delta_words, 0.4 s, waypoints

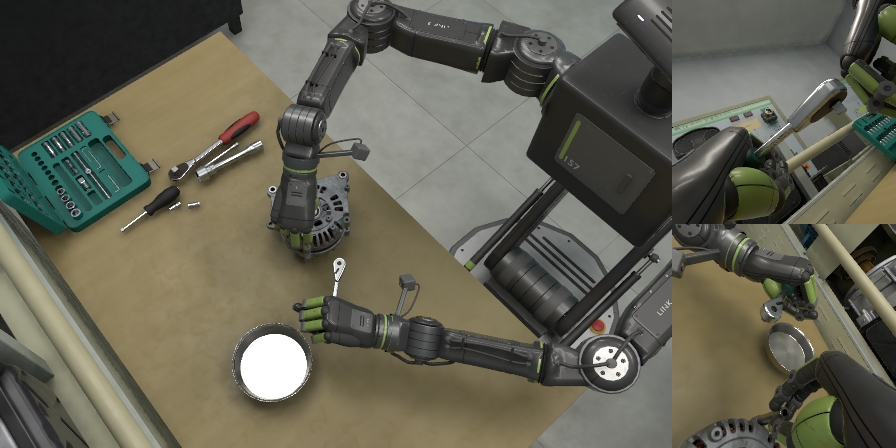R -67 1073 556, -2 100 -1, -15 -1 -99, 2, tips 15 38 124, 24 56 125, 6 55 125, -10 42 56, -22 42 51. L -77 1063 388, -89 46 8, 45 89 -7, 0, tips 24 -67 106, 21 -45 62, 6 -40 64, -10 -39 62, -18 -34 50. Camera 1968, -1 88 47, 100 1 0

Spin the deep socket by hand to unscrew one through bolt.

R left 1 down 2 near 1 tipaway 1 ccw 37 close 2t501508497i499495498m500497498r500500501l500500500 L right 0 tipaway 0t502483485i499505498m500500500r499498497l502497500
